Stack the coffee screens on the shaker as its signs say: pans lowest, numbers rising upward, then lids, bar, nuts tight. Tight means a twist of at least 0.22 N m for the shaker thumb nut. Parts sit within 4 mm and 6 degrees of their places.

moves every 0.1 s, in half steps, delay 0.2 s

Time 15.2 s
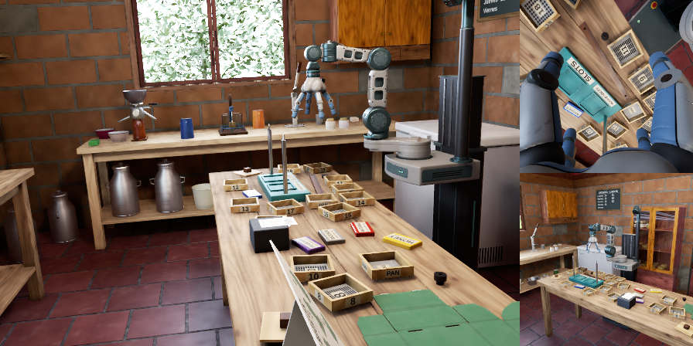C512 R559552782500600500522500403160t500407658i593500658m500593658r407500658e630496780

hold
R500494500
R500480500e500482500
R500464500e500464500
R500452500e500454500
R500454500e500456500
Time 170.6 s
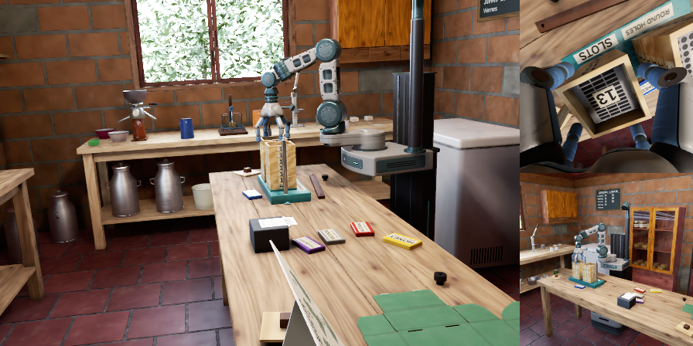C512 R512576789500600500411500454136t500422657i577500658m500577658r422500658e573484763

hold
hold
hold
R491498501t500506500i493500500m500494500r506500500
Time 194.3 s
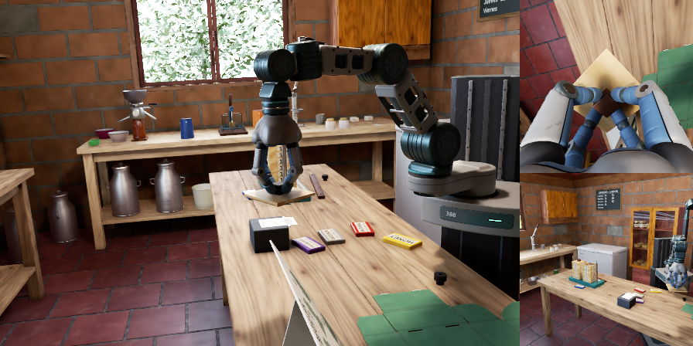C512 R507561506500600500563500423024t500478656i523500656m500522656r479500656e572499538

B496500503
B490500508
B482500513
B475500517
B468500521
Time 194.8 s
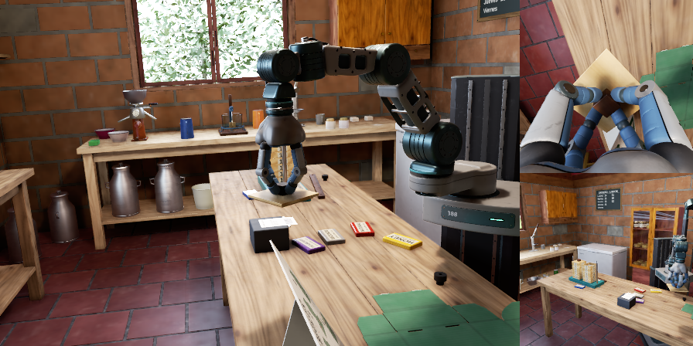C512 R510562505500600500565500424024t500478656i522500656m500522656r479500656e573499539

R502498501 B461499526
B455499532
B449499536
R502500501 B445498539
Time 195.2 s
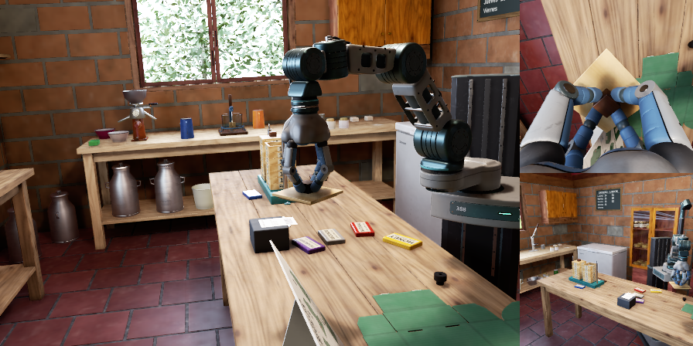C512 R526562507500600500570500429024t500478656i522500656m500522656r479500656e585499544

B440498544
B436497547
B433497549
B432497551
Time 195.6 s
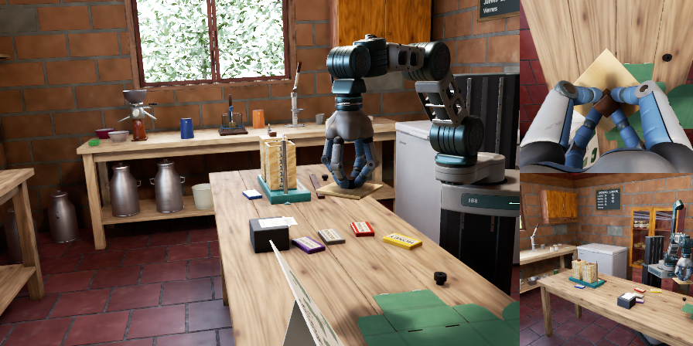C512 R551562512500600500579500438024t500478656i522500656m500522656r479500656e604499556

B430497550
B429497552
R500498500 B429496553
B430496552
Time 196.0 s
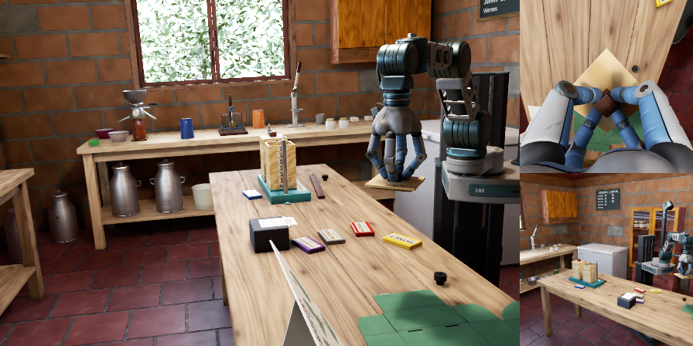C512 R580562523500600500587500451024t500478656i522500656m500522656r479500656e626499575

B431497549
B433497546
B437497546
B441497544
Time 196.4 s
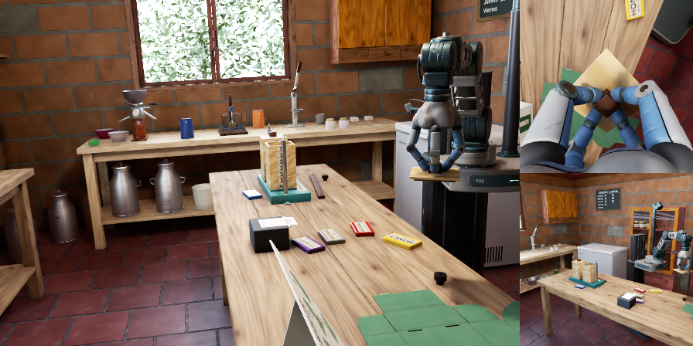C512 R608561538500600500594500465024t500478656i522500656m500522656r479500656e645499596

B445497540
B450498535
B456498530
R498502499 B463498526
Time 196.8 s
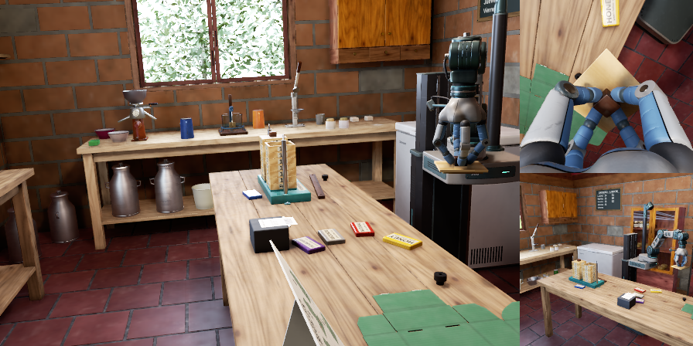C512 R629561554500600500598500479024t500478656i522500656m500522656r479500656e659499617

B469499522
B476499515
R496500501 B483499510
B491499506
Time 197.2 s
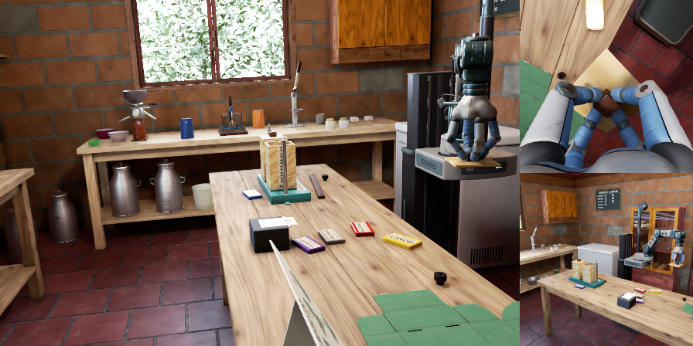C512 R641562565500600499599500486024t500478656i522500656m500522656r479500656e666499632

B497499501
B501499496
B503499491
B505499484
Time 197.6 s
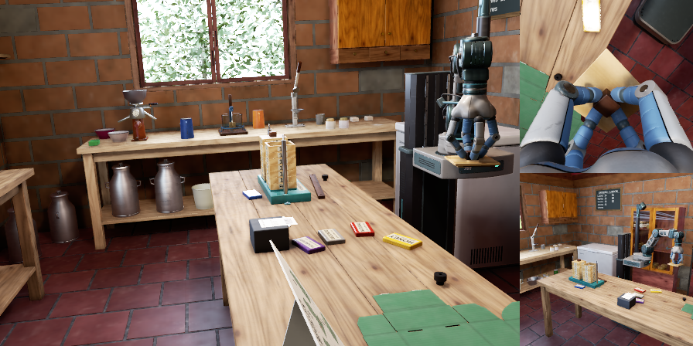C512 R642562568500600500599500487024t500478656i522500656m500522656r479500656e666499637

B507499478
R498500499 B508499472
B509499467
B511499460
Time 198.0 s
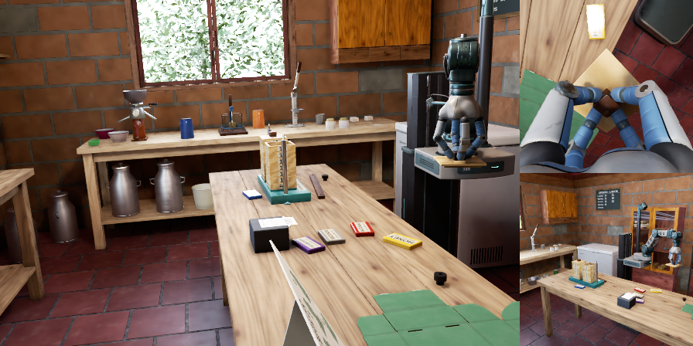C512 R632562569500600500598500481024t500478656i522500656m500522656r479500656e662499636

B512499454
R498500499 B513499449
B515499444
B516499439
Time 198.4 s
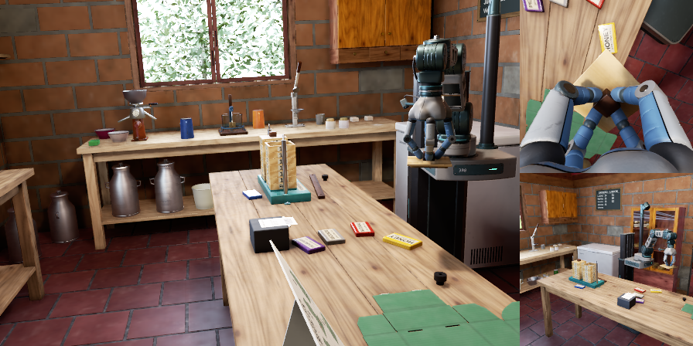C512 R611562574500600500595500468024t500478656i522500656m500522656r479500656e650499636

B517498436
R499500502 B517498432
B518498428
B519498426
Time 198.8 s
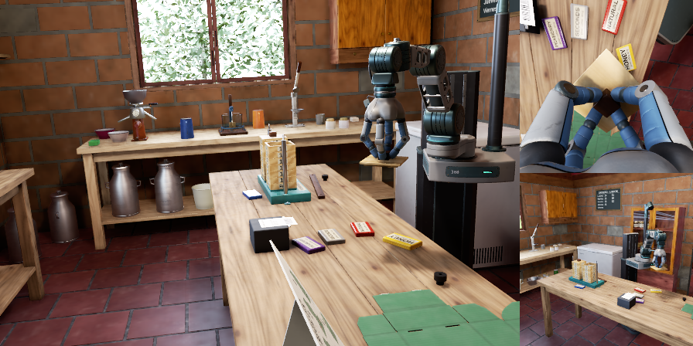C512 R582561585500600500587500450024t500478656i522500656m500522656r479500656e633499638

B520498423
B520498422
B521498420
B521498419
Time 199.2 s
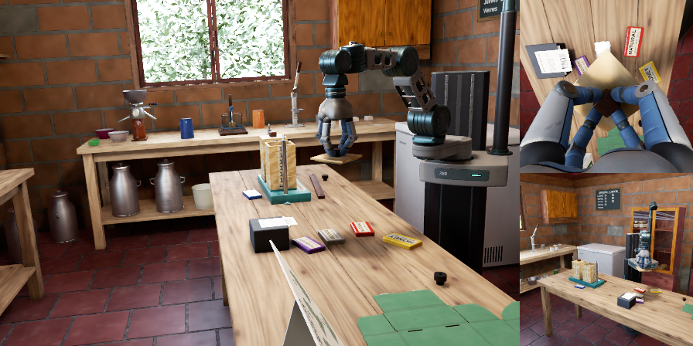C512 R551562606500600500573500431024t500478656i522500656m500522656r479500656e614499645

B521498419
B520498419
R499498502 B520497420
B520497421
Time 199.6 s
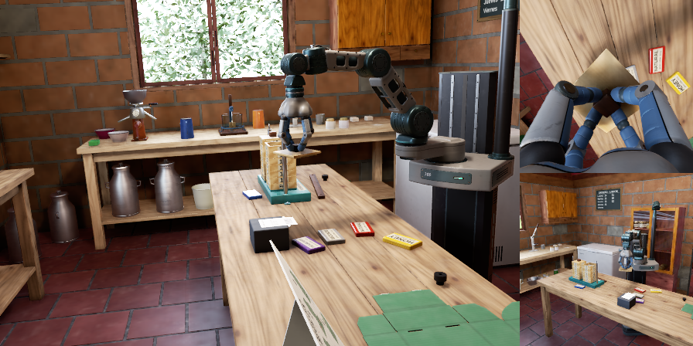C512 R524562636500600500553500415024t500478656i522500656m500522656r479500656e594499658

B520498424
B519498428
B519498429
R500500500t500519490i469501481r532501479 B518498431
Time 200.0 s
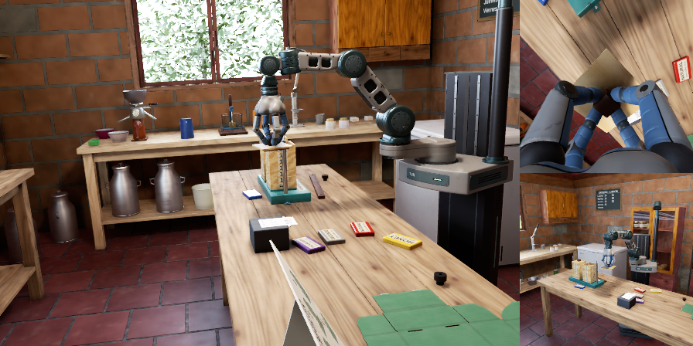C512 R506562672500600500530500405024t500478656i522500656m500522656r479500656e579499675

B517498435
B515498439
B514498443
B514498447
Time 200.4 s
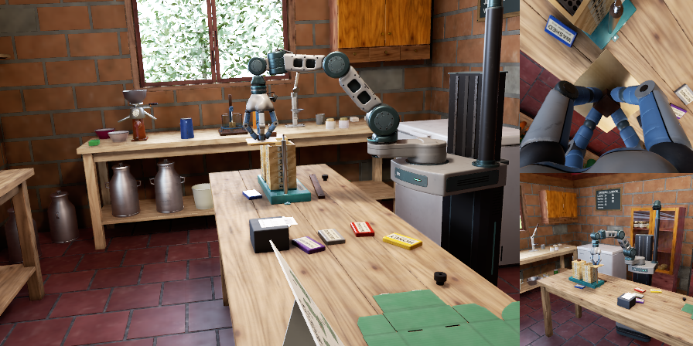C512 R497562705500600500508500400024t500478656i523500656m500522656r479500656e570499693

R501500498 B513498452
B511498458
B509498463
Ri469501481r532501479 B507498467
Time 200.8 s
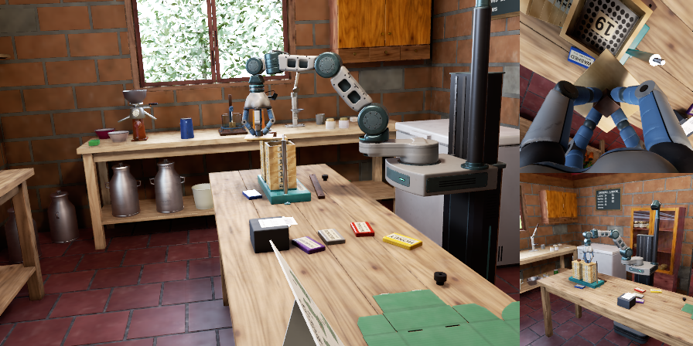C512 R496562731500600500492500400024t500478656i523500656m500522656r479500656e565499707

Ri469501481r532501479 B506498473
R501498498i469501481r532501479 B505498478
Ri469501481r532501479 B504498484
R499498496i469501481r532501479 B502498490
